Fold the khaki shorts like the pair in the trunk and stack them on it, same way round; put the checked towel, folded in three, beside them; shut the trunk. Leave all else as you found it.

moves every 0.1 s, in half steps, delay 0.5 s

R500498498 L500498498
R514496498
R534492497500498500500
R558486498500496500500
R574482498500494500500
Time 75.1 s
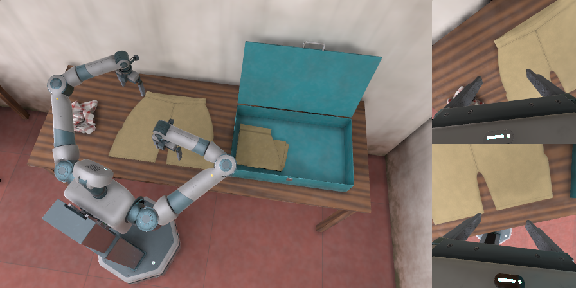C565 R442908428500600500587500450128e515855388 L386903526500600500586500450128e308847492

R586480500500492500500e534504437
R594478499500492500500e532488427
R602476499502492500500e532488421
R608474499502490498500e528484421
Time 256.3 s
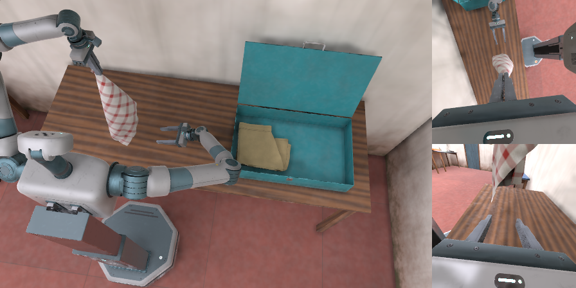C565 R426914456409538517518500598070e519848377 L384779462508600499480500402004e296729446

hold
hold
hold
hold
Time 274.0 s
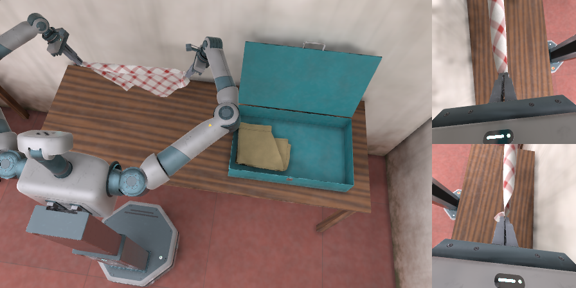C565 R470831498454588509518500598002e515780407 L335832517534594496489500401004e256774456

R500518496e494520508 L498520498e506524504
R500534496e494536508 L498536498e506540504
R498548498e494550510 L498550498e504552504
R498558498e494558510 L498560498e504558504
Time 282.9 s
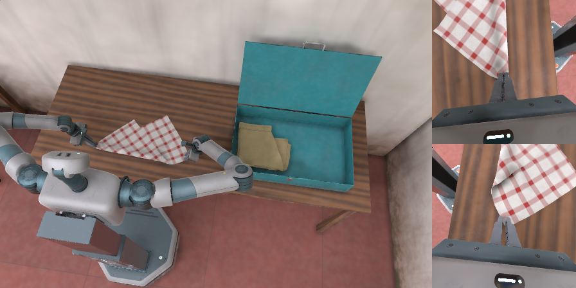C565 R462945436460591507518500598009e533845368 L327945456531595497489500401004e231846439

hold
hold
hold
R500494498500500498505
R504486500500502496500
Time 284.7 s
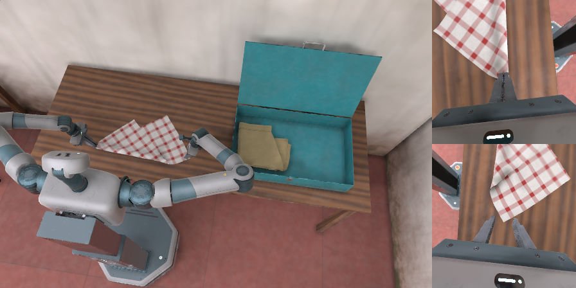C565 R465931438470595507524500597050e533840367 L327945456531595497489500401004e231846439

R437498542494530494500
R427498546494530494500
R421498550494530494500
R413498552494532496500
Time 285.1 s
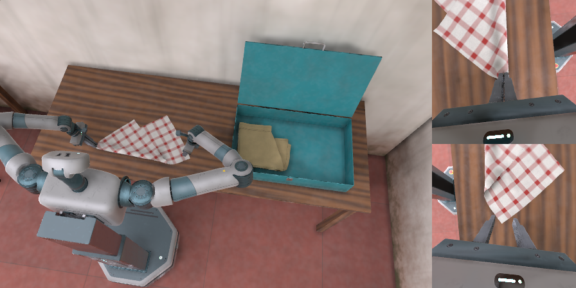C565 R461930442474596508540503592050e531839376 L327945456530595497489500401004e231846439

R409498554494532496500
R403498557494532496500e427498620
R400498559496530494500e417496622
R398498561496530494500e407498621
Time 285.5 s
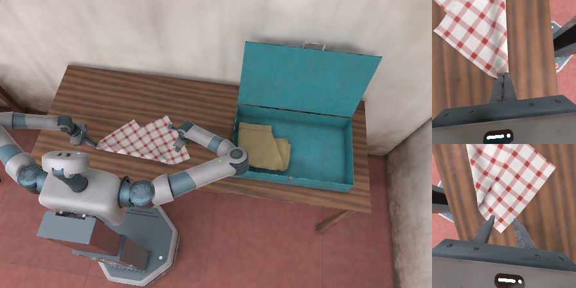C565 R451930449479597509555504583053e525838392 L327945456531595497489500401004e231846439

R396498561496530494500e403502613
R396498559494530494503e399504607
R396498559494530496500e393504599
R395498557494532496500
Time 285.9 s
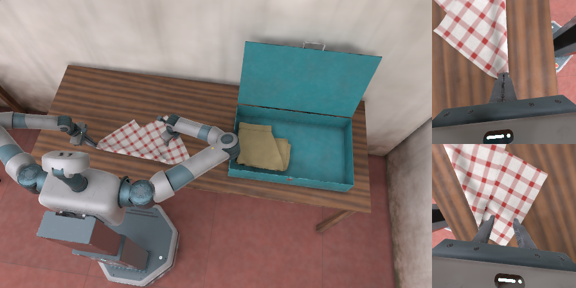C565 R436930458483598508570506572053e514838412 L327945456530595497489500401004e231846439

R399498557496532496500
R401498555496530494500
R405498553496530494500
R411498548496530494500e390506559
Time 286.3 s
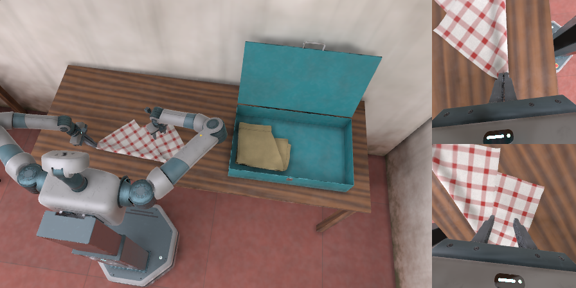C565 R419930468489599507581505558056e497838429 L327945456531595497489500401004e231846439

R417498544494532496500e399502549
R425498542496532496500
R431498538496530496500
R441498534496530494503
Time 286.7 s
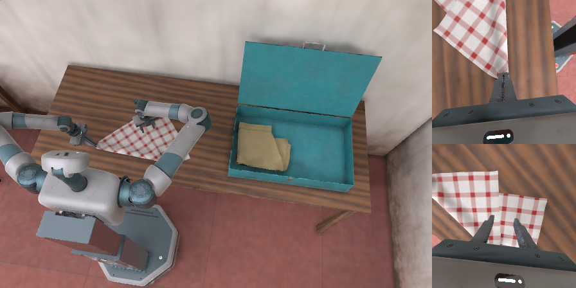C565 R402931478493600505590504543056e479839442 L327945456531595497489500401004e231846439

R449498527494530494500
R465498521496526496500
R480498511
hold
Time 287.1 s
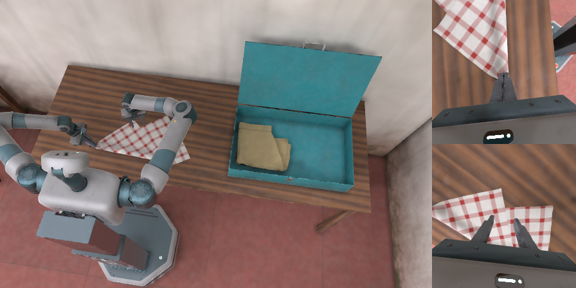C565 R388931485497600503597503526056e463839449 L327945456531595497489500401004e231846439

R500498498
hold
hold
hold
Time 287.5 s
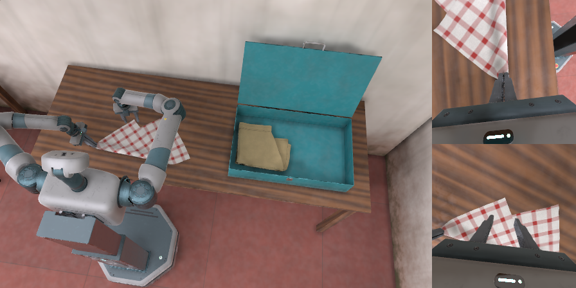C565 R379931490500600499600500510059e452841452 L327945456531595497489500401004e231846439

hold
hold
hold
hold
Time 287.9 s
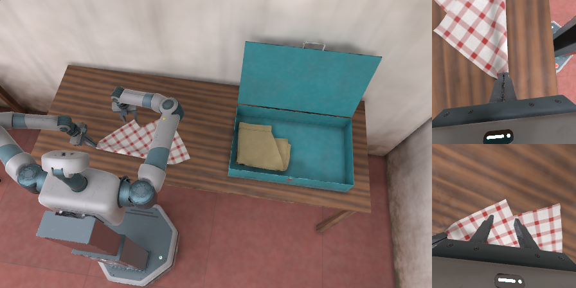C565 R379931490500600500600500508059e452841452 L327945456531595497489500401004e231846439

hold
R504498496
hold
hold
R502498498
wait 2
R500506498500502500500
R500516500
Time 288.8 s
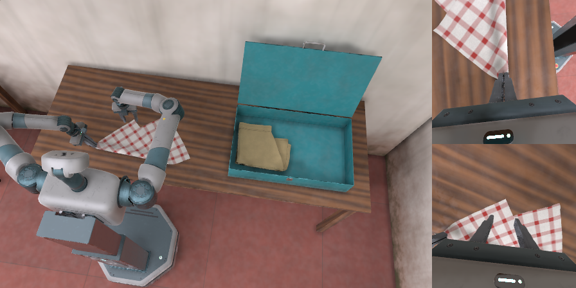C565 R379931490500600500600500508059e453841452 L327945456531595497489500401004e231846439

R498526500
R498532502500502500500
R496536502500504500500
R496540502
R496542500500504500500
R498544502502504500500e486524500
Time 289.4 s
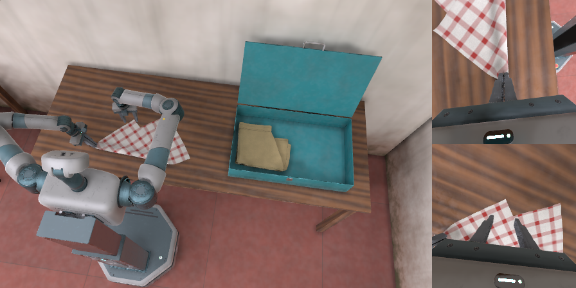C565 R379933490500600500600500508059e452842452 L327945456531595497489500401004e231846439

R498544502502504500500
R496544502500504500500
R494540502500504500500
R496536502500504500500
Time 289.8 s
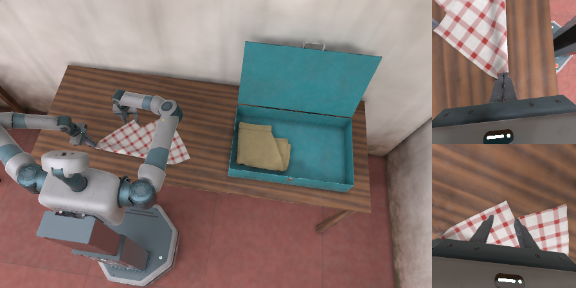C565 R378940491500600499600500506059e450847452 L327945456531595497489500401004e231846439

R498534500
R500528500502504500500
R500518500
hold
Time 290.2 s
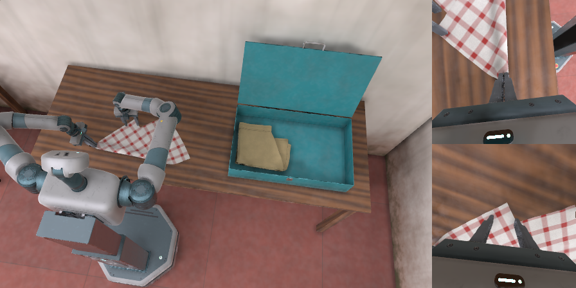C565 R377947492500600499600500503059e447851453 L327945456531595497489500401004e231846439

R500508498500500500497
hold
hold
hold
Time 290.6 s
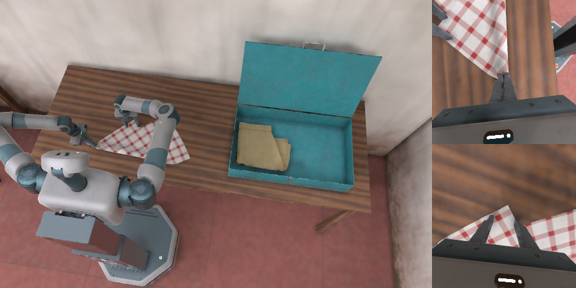C565 R377951492500600500600500501059e446854452 L327945456531595497489500401004e231846439

hold
hold
R502508498500500500495
hold
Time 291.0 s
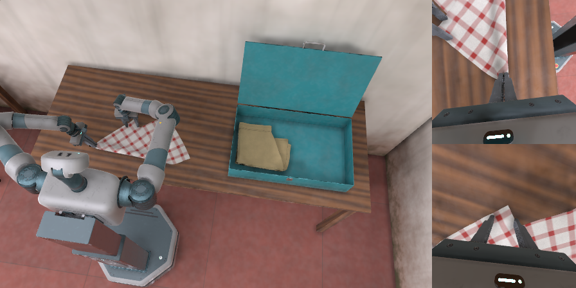C565 R376951492500600500600500501056e446854452 L327945456531595497489500401004e231846439

hold
hold
R502508496500500500495
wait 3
R504508496500502500495
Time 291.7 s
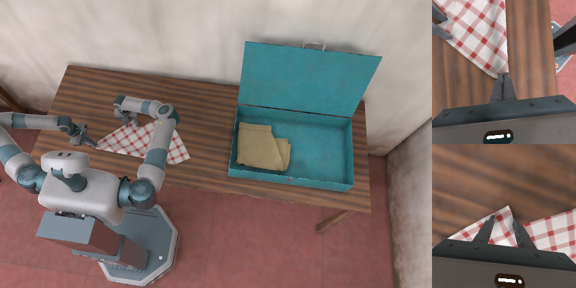C565 R376951492500600500600500502052e446854452 L327945456531595497489500401004e231846439

hold
hold
hold
R504508496500500500494
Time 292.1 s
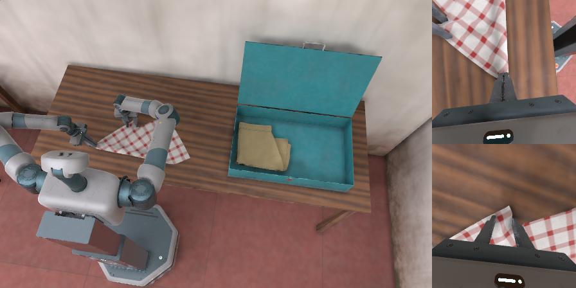C565 R376951492500600500600500502047e446854452 L327945456531595497489500401004e231846439

hold
hold
hold
R502508496500500500495
hold
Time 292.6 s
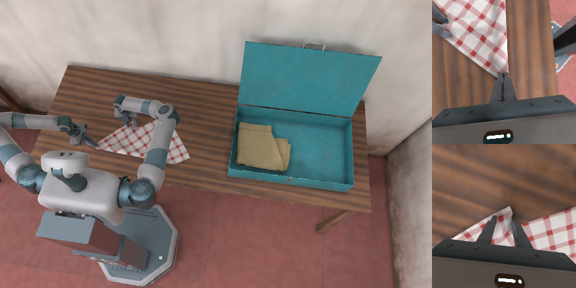C565 R376951492500600500600500501037e446854452 L327945456531595497489500401004e231846439

hold
hold
R502508496500500500495
hold
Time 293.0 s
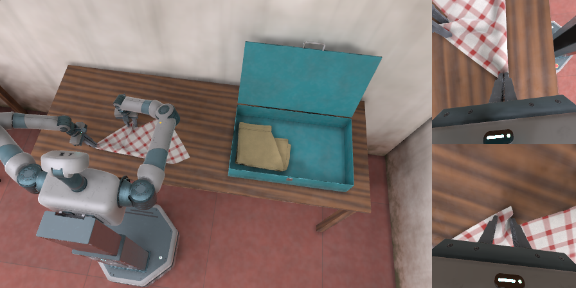C565 R376951492500600500600500501033e446854452 L327945456531595497489500401004e231846439

hold
hold
R504508498500502500494
hold
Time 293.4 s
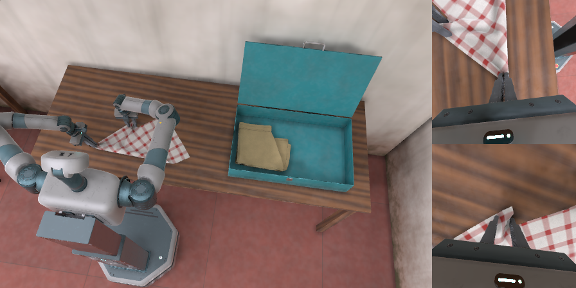C565 R376951492500600500600500502028e446854452 L327945456531595497489500401004e231846439

hold
R504508498500500500500
R504508496500500500496
hold
hold
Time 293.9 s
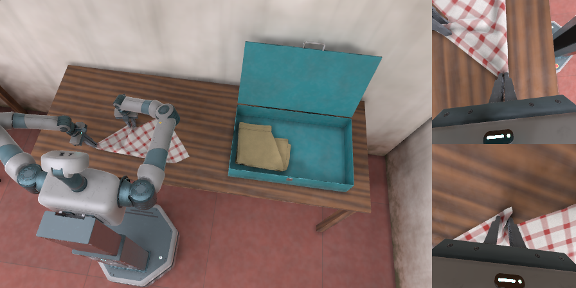C565 R376951492500600500600500501023e446854452 L327945456531595497489500401004e231846439

hold
R504508496500500500493
hold
hold
hold
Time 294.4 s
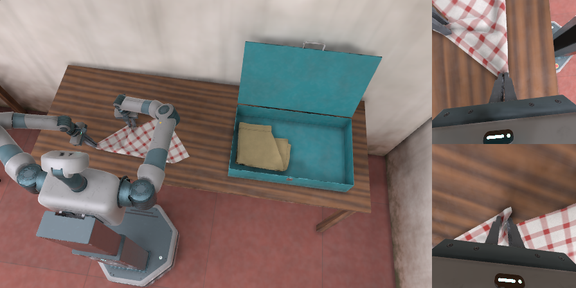C565 R376951492500600500600500501019e446854452 L327945456531595497489500401004e231846439

R504508498500500500496
hold
hold
hold
R504508498500502500497
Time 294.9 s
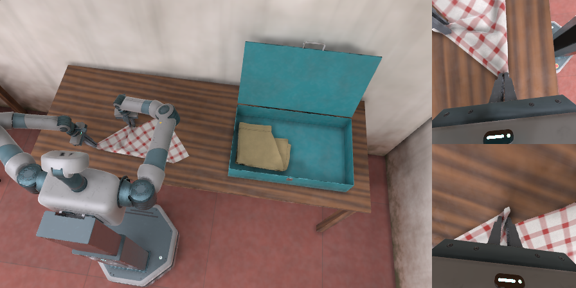C565 R376951492500600500600500502013e446854452 L327945456531595497489500401004e231846439

hold
R504508498500502500504
hold
hold
R502498498500500500497 L502498498500500500500
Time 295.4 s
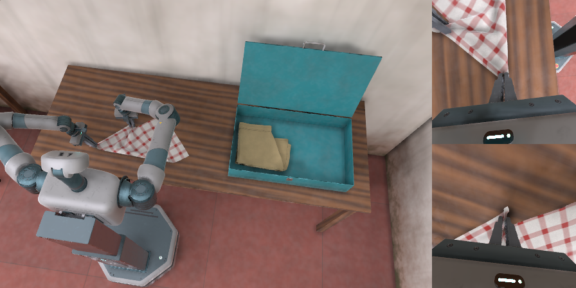C565 R376951492500600500600500502004e446854452 L327945456531595497489501401004e231846439

hold
R502498498500500500505
hold
R502500498502500500497
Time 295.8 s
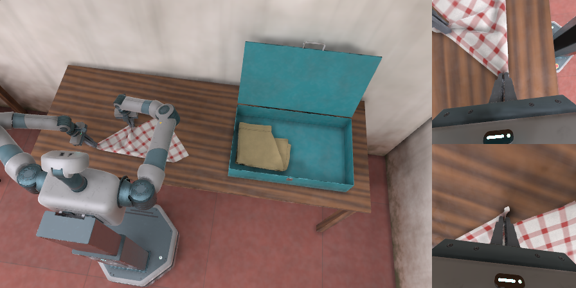C565 R376951492500600500600500501006e446854452 L327945456531595497489501401004e231846439

hold
R502500498500500500504
hold
R502500500500500500497
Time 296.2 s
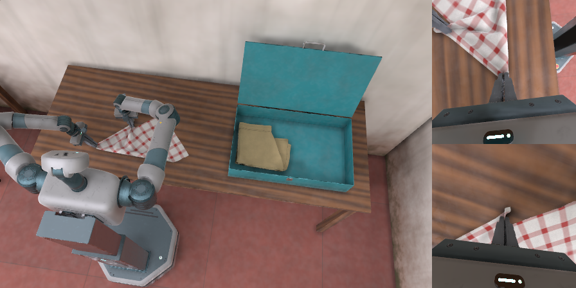C565 R376951492500600499600500501005e446854452 L327945456531595497489501401004e231846439

hold
hold
R504500498500500500504
R504500498500500500495
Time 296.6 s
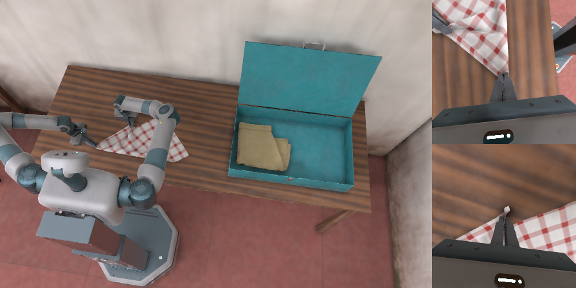C565 R376951492500600499600500501006e446854452 L327945456531595497489501401004e231846439

hold
hold
hold
R504492498 L500492498500500504500
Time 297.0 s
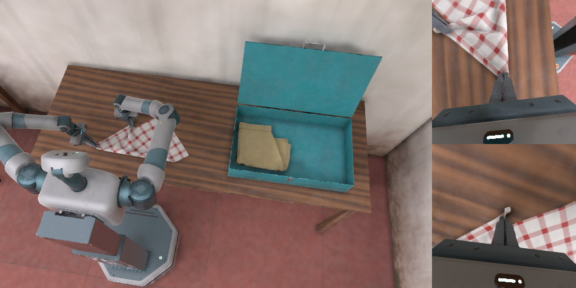C565 R376951492499600499600501501003e446855452 L327945456531595497489501401004e231846439

R504482498502502500500 L502486498500502508500
R506472498 L502480500502502510500
R508464498 L502476500502504512500
R508460498500502498500 L502472500502504514500
R508456498500504498500 L504468500502504516500
R508454498 L506466500502504518500
